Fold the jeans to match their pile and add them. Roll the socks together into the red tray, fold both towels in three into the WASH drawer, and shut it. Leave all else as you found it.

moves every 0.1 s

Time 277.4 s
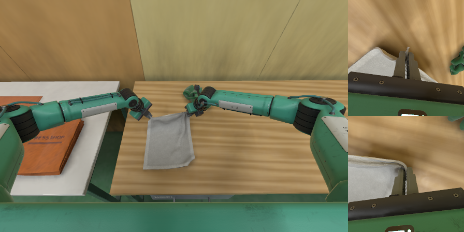C552 R521674386469592523589519542004e608590319 L468674383531592524562461569005e384591310 E500552

R502492472503504500500 L498492472501490498500
R502496471503504500500 L499497471501489497500
R501501471503504501500 L499501471501489497500e487505487
R501506472503504501500 L499505472501489497500e490507488
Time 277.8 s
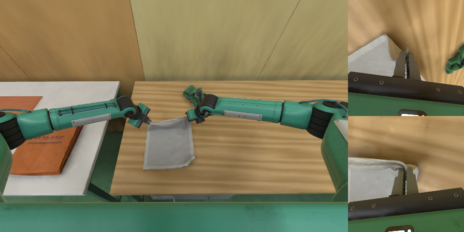C552 R521671374469590529591519538004e616590315 L468671371531590530547458577005e377592304 E500552

R502510473504504500500 L499509472501489497500
R502513473504503500500 L499513473500489497500
R501515474504503501500 L499515474501489496500
R501518476504504501500 L499518476502490496500
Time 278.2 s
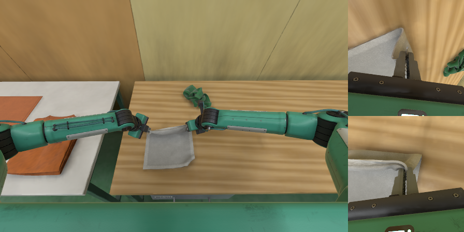C552 R521675363469588535592519535004e620595310 L468675360531588536532455583004e373598297 E500552

R502520478505504501500 L499520478503491497500
R502520482505503500500 L499520482503492498500e500518486
R501521485504502500500 L499521485502493498500
R501518490503502500500 L499518489502495498500
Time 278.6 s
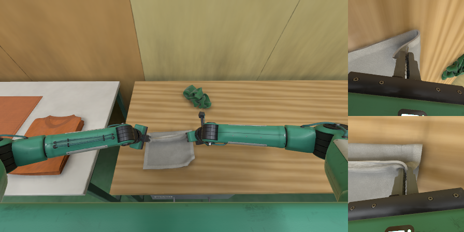C552 R521683356469585542593518532004e621603305 L468683353530585543520451585004e373605291 E500552

R501514493502502500500 L499515492502497499500e503516488
R501508496 L499508496501498500500e502511492
R501504497501501500500
hold
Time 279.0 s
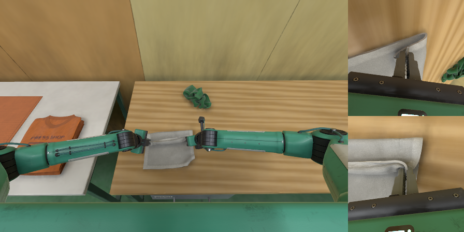C552 R521687354469584544593518531004e620606303 L468687351530584545517449585004e373609287 E500552

L499501499
R501499500 L499500500
R501495504 L499496504
R501490510499500499500 L499490509500501501500
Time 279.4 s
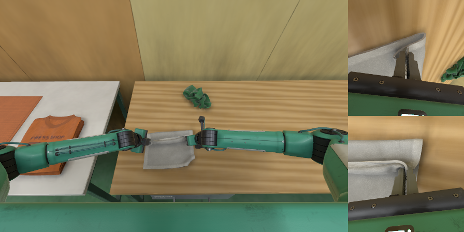C552 R521686355469584544593518531004e620606303 L468686352530584545517449584004e373609288 E500552

R502486516 L499486515499502501500
R501484519498500500500 L499484519499503502500
R501486523e495483515 L499486522499503502500
R502489525498500500500e491485516 L499489524499503502500
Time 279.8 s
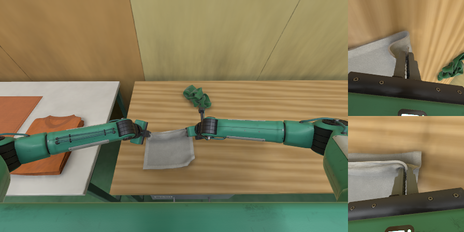C552 R521680362469585542593518532004e619600308 L468680359530585542521451584004e374605293 E500552

R502494526497500499500 L499494526499503502500
R501498527496500499500 L499498527498503502500e512490519
R501500527497500500500 L498501527497503502500e514490520
R502500527497500500500 L498500527497503502500e515492519
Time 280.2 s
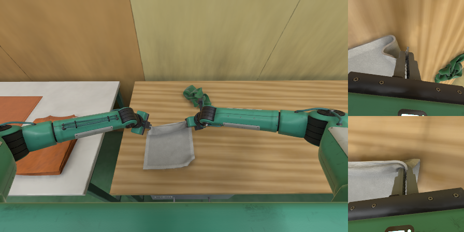C552 R521679375469587537593520531004e615596313 L468679372530587538526454585005e378601300 E500552

R502501525497500499500 L499500525498503502500e514495516
R502500523497501499500 L499500522498503501500e514496515
R501500517498501500500 L498501518e512497512
R502500513499500500500 L499500513499501501500
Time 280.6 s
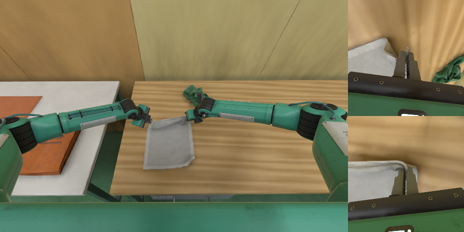C552 R521679383469589534593521531004e610593317 L468679380531589535529457585005e383598305 E500552

R502500507 L499500507
hold
R501500500
hold
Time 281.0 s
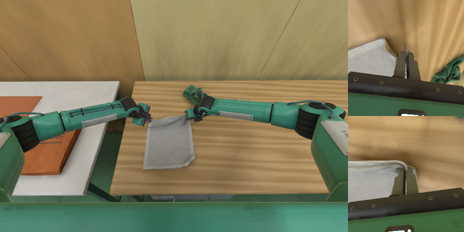C552 R521679385469589533593521531004e609593318 L468679382531589534529457585005e384598306 E500552

hold
R502499494501501500500 L498500494501499501500
R502498488502502500500 L498499488502498500500
R502497482504503500500 L499498481503497499500
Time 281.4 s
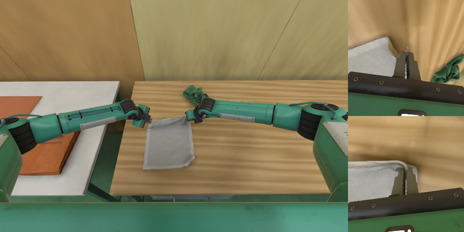C552 R521679382469588535593521531004e611593317 L468679379531588536528456585005e382598304 E500552

R502497479505503500500 L499498478503496499500
R502499477505503501500 L499499477504496499500
R501501478504503501500 L499501478504496499500
R501505479504503500500 L499505477503496499500e493508487
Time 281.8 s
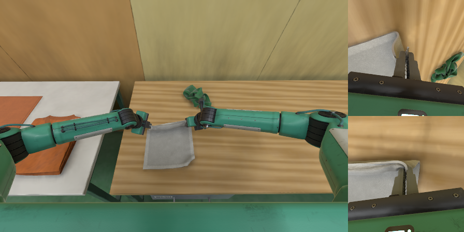C552 R521678373469585542594520528004e616596312 L468678370530585543521450584004e377602298 E500552

R501508479503502500500 L498508478502496499500e495508488
R502510479503502500500 L499510478503497499500e496511487
R502511480503502500500 L499512480503497500500
R502513482503501500500 L499513482503498500500
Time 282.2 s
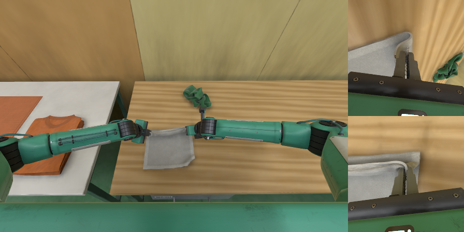C552 R521682365469583546594520527004e618602308 L468682362530583547517447583004e375606293 E500552

R502513485503501500500 L499513485
R501512489 L498512489502500501500
R501510492502501500500 L498510492e502511491
R501506496 L499506495
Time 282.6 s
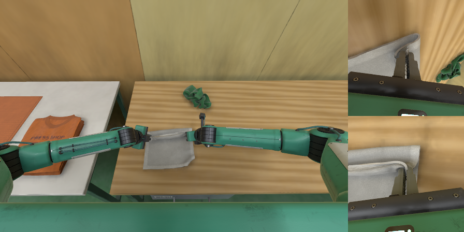C552 R521687361469582549594519527004e619606304 L468687358530582549517445582004e375610288 E500552

hold
hold
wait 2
R501500497 L498501496
R501500494500501500500 L498501493501499500500
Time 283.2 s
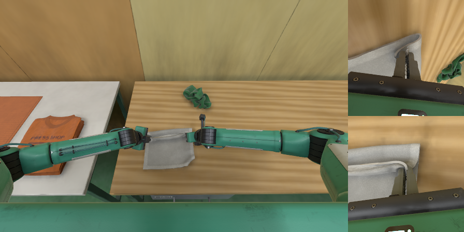C552 R521687360469582549594519527004e619607303 L468687357530582549516445582004e375611287 E500552

R501501490500502500500 L498502490502499500500
R502501489 L499502487502500501500e498510488
R502502488501502500500 L499502486502500501500e499512486
R502502488501502501500 L499502487e499511486
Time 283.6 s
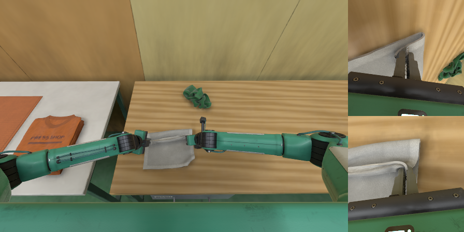C552 R521687356469581550595520526004e620608301 L468687352529581551516443581004e374614283 E500552

R502502490 L499502489e500509488
R501502493 L499502492501500501500e501508490
hold
hold
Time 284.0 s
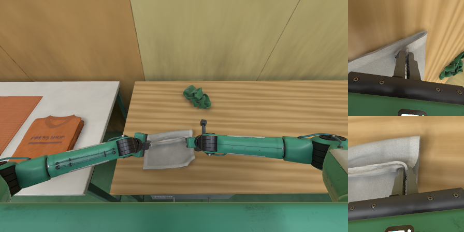C552 R521688354469581550595521525004e621610300 L468688350529580552516442580004e373617279 E500552

R502500499
hold
R502500499500501499522 L498500499501499501522
R503499498 L497499497
R504498496 L496498495500500500500
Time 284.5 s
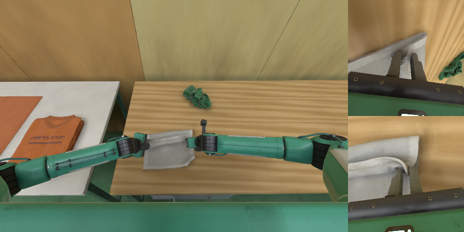C552 R522688353470581550595520524024e621609300 L467688350528580553516442580026e373617278 E500552

R504497494 L496497494
R504498494 L496498494
R502498496 L498498496
R501499498
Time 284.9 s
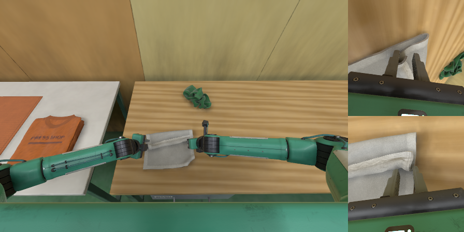C552 R523687352470581550595520524026e623609299 L466687348529580552516442580026e371616277 E500552

hold
hold
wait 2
R499500499 L499500499
hold
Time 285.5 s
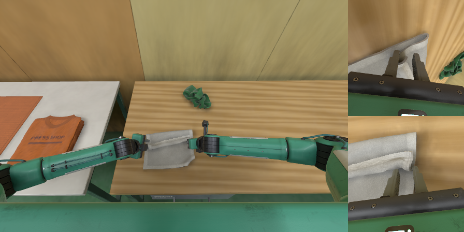C552 R523687352470581550595520524026e623609299 L466687348529580552516442580026e371616277 E500552

hold
hold
R507492492497501501500 L493492493498501501500
R514484485494502501500 L486484487496502502500
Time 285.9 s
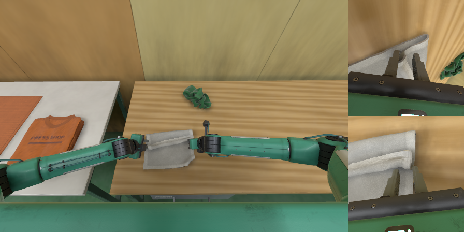C552 R524686351470582549595521523026e624608298 L465686347529581551516443581026e370615276 E500552

R518478481491504501500 L483478484494503503500
R517477479489507501500 L486476483492504503500
R515476482488510501500 L489476486491503503500e488476508
R511478484488511501500 L492478488491502504500e492479511
